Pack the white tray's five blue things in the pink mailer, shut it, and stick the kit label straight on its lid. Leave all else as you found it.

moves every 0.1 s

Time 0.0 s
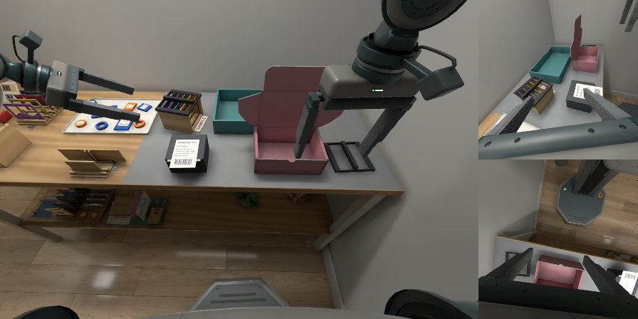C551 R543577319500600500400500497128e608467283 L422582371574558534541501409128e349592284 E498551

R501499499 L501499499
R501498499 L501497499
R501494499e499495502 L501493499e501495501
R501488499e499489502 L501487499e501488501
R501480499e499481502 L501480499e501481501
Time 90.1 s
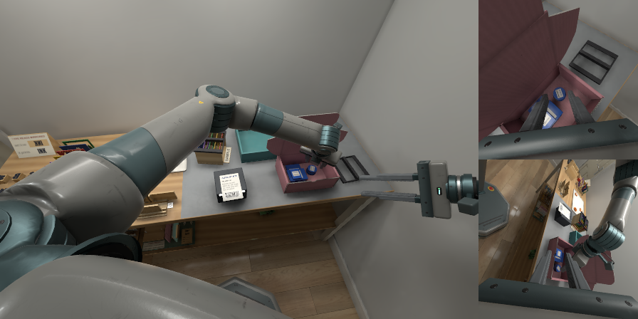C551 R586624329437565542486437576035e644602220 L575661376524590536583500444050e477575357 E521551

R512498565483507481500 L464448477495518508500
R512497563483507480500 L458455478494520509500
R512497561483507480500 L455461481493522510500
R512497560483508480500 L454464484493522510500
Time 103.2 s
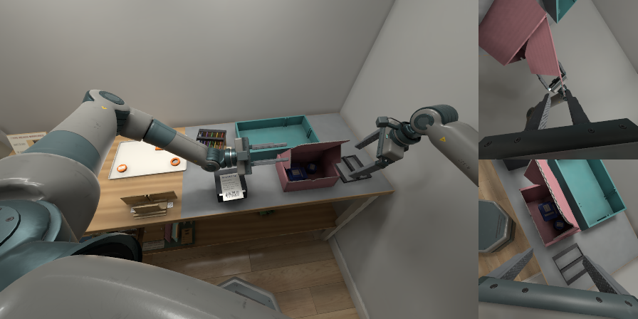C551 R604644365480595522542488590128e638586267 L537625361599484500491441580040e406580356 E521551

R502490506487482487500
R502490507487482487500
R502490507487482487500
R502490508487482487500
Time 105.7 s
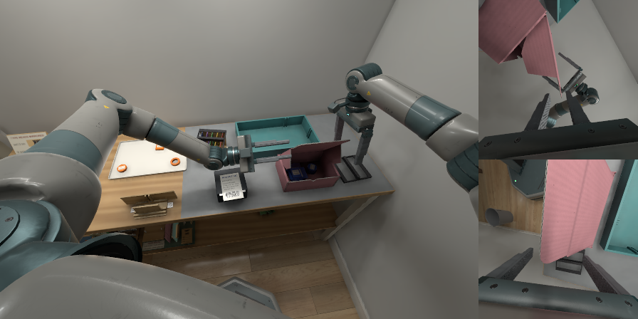C551 R594637371518597481488521597128e610569302 L540623364599484502490447584040e408580357 E521551

R441499492e480488515 L534490504
R444500489 L531493501
R454502486 L522495499
R465504485e490500506
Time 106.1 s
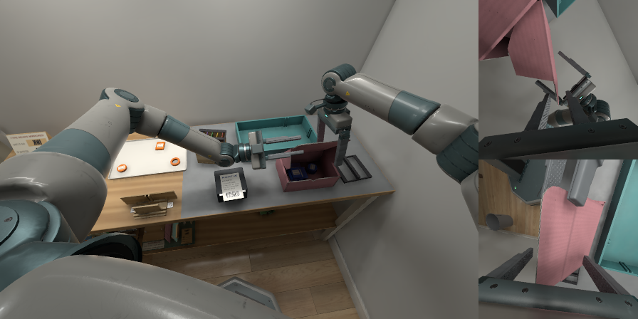C551 R577637368518597482488521597128e605566306 L550621365599483502490449585040e416580358 E521551

R479504487
hold
hold
L501499499500500500460
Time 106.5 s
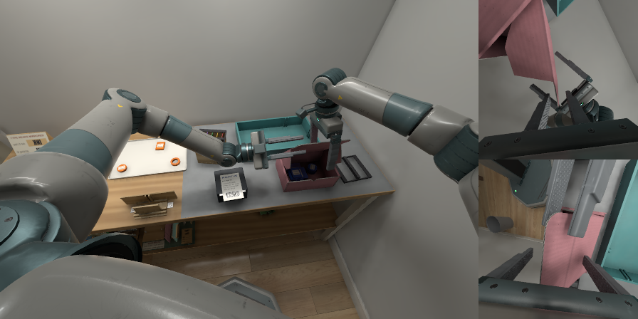C551 R571638366518597481488521597128e605566306 L551621365599483502490449585040e417581359 E521551

hold
hold
hold
L500500498501500500500
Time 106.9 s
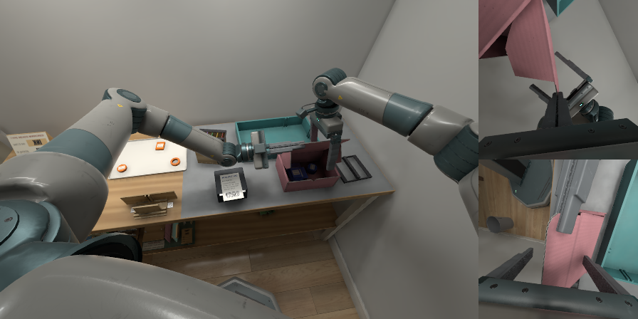C551 R571638366518597481488521597128e605566306 L551621365599483502490449585002e417581359 E521551

R500500497 L500502495508500501500
R500501496 L501504492515500502500
L501506489522500503500
R501501496 L501507489525500503500
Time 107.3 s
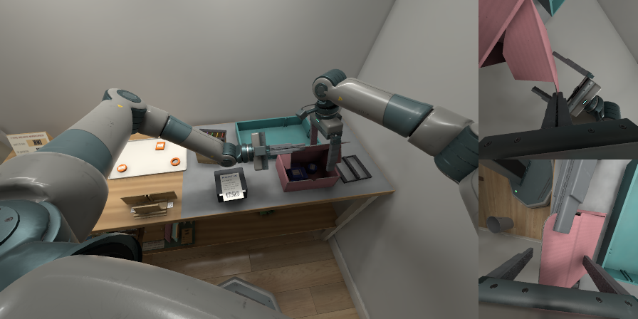C551 R571639365518597481488521597128e605566306 L552622363599485500491437577002e417581359 E521551

L501508489526500503500
R501500497 L501509489526500503500
R500500497 L501509490527500503500
L501509490527500503500
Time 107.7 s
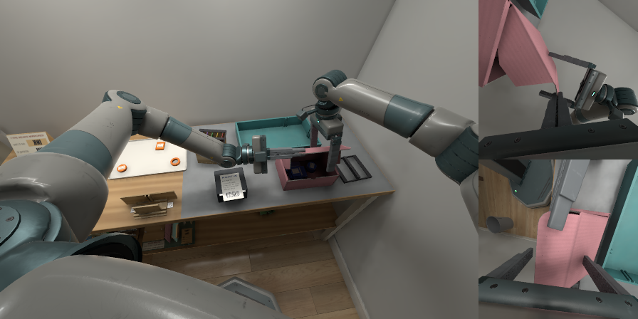C551 R571639365518597482488521597128e606566306 L552625360599489496493418557002e417582358 E521551

R500500496 L501509491527499503500e502501500
R501500496 L502509492527499503500e502501500
R501501496 L502510493527500503500e502502500
L501510494527500503500e500504499
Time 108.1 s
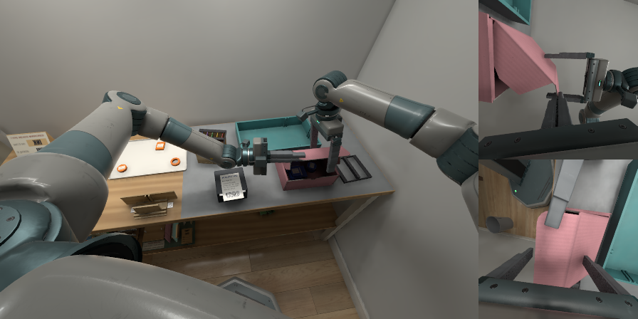C551 R572639364518597482488520597128e606566305 L552629358600494493496405532002e416582358 E521551

R501501496 L501511494527500503500
L501511495527499503500
R500502498498500500500 L501511495527499503500
R500504500496500499500 L501511496527499503500
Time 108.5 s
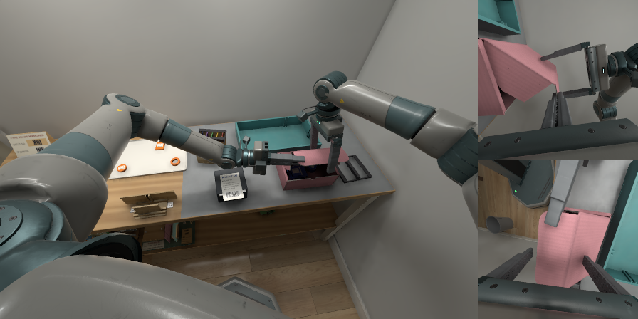C551 R572639364518597481488521597128e607567305 L552632357600499493500400504002e415584357 E521551

R499506503495500499500 L500511497527500503500
R499507505494500499500 L500510498527500503500
R499508506493500499500 L500510498528500503500
R500507506493500499500 L501509498528500503500
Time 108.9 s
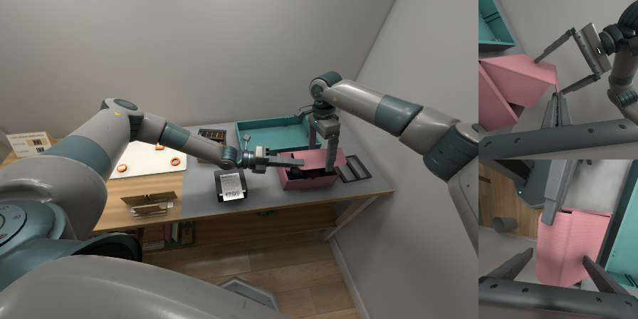C551 R571641366518595475489527596128e602567308 L552636356600505493503403477002e414586356 E521551

R500507506492500499500 L500510499528500503500
R500507506493500499500 L500510500527500503500
R499507506493500499500 L500510501527500503500
R499507506493500498500 L500509501527500503500
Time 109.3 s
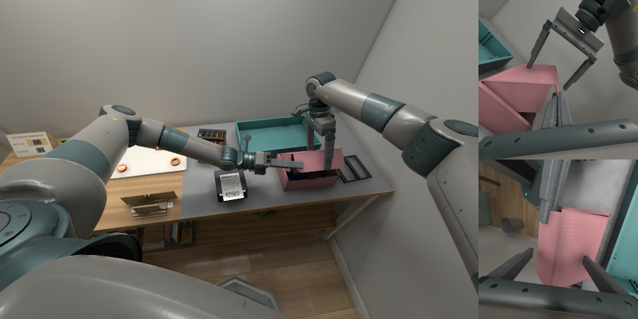C551 R571644368519593468489535593128e593568312 L552640357599510495506413450002e412590354 E521551

R499507507493500498500 L500509502527500503500
R499506507494499499487 L500508502526500503500
R499505507496499499500 L500506502519500502500
R499504506498499499490
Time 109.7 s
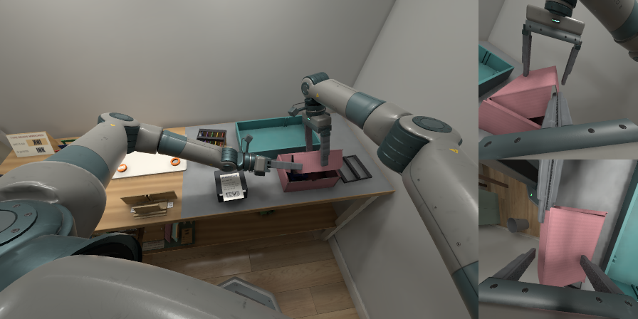C551 R571646371520590462489541591107e582569315 L552642357599514498508429430002e410594351 E521551

R500503506
R500503504500500500500
hold
R500500501
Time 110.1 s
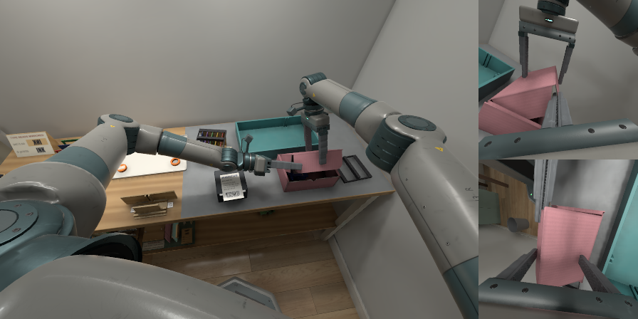C551 R571647373520590461489541590107e577570317 L552643358599514499509430429002e410595351 E521551

hold
R500499499
L500499497
hold
L500499497501501500511
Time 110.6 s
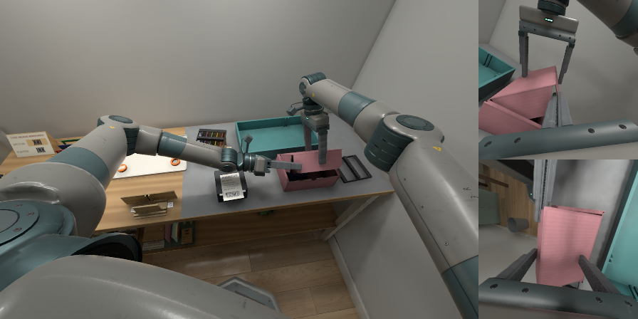C551 R570647373520590462489541590107e576570317 L552643358599514499509430429002e410595351 E521551

R499499498 L499497496
R498499498 L498496494
L498496496
L497497497
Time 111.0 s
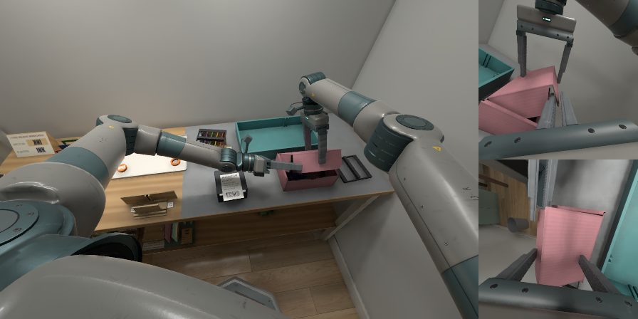C551 R570647374520590462489541591107e576570317 L552642357599514499509431429013e409595351 E521551

L491497498
L483496498
L472494498
R501501497501500500492 L466494498
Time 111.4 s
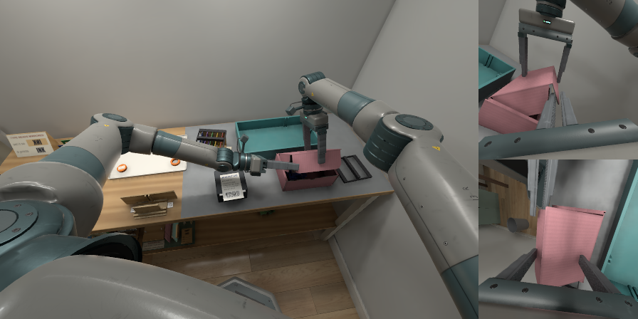C551 R569647374520590462489541590107e575570317 L547642357599514499509431429013e405593350 E521551

R501504498504500500500 L472495498
R502507499508500501484
R502509499510500501500 L494498498500500500500
R502510499511500502500
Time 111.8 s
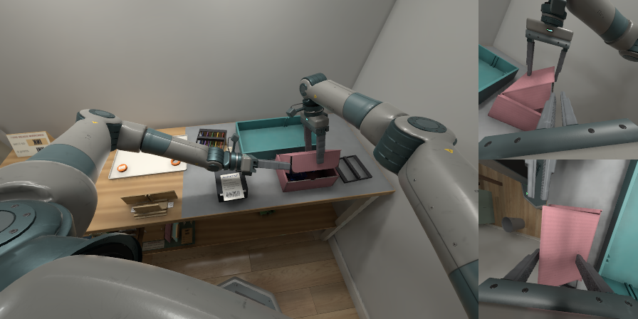C551 R570648374520592467489535593090e583570316 L541640357599514499509431429013e400590350 E521551

R502510498511500502500
R501510497511500502500
R501510495511500501500
R501509495511500501500
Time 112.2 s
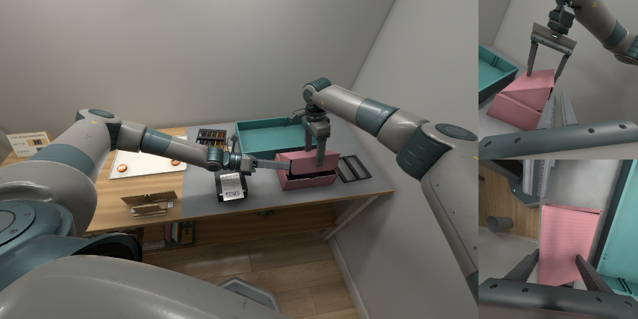C551 R570650374519596479488523596090e593571312 L540640357599514499509430429013e400589350 E521551

R501507495508500501500
hold
hold
hold
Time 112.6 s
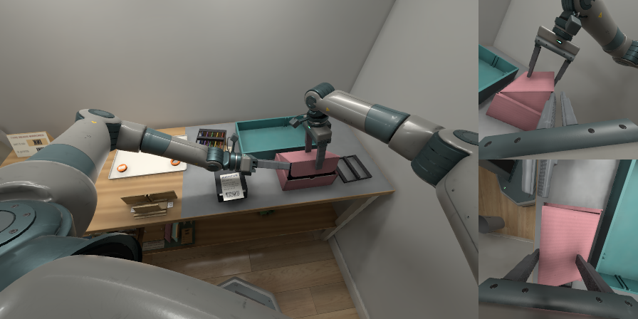C551 R570652373518597486488516598091e599572309 L540640357599514499509430429013e400589350 E521551

hold
R500501499503499501495 L495495500505500506500
R500502500506499501500 L489490501510500512500
R500505498511499502500 L484487503514500518500
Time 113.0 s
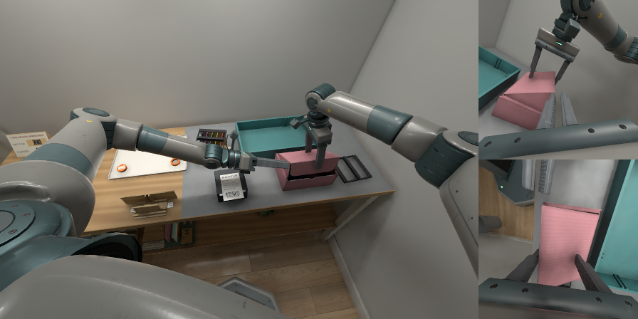C551 R570652373517598490487513598086e600572308 L538639358598520500513435425013e398588349 E521551

R501509496514500502500 L482487503516501521500
R501511495515500502500 L483488504516502522500
R501511495513500502512 L486489505515502522514e493477505
R501508494 L489490507514503522500
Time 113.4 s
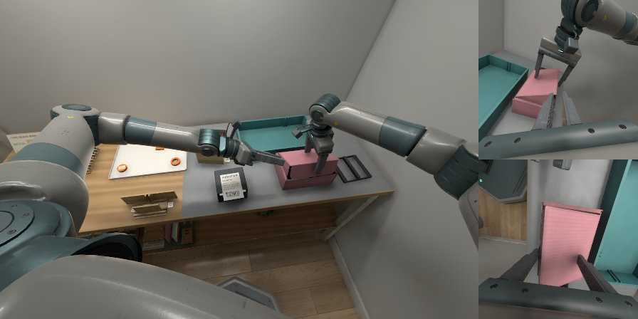C551 R570655372516599505487497599098e609574302 L533636360591542504525453415027e391584348 E521551

R502505491503500501513 L490492509514503522500
R502504488499500500500 L491494510513504522500
R502503486498500500508 L493496510513505523500
R502506486 L496497512512506523500
